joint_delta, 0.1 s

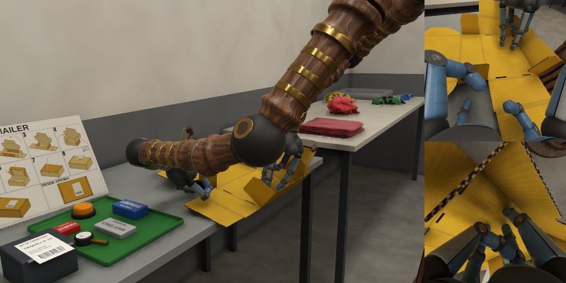R joints 44 66 -128 118 36 -61 4, 486 -48 810, 20 21 -96, -3 98 21, 0, tips 0 33 123, 29 6 188, -1 36 190, -33 3 190. L joints 59 37 -78 71 100 -89 36, 601 162 865, -20 -88 -43, -76 -14 63, 195, tips 0 151 152, 34 0 132, 0 -97 179, -35 0 132. Torso joints 458. Base. Camera -123 1105 1255, 59 -77 -23, -80 -60 -2

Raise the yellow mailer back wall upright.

R502488492496466494513500t500501499i503499500m500497500r501500499 L499503493496502507497500t500500500i500500500m500500500r500500500 T499 B500500500
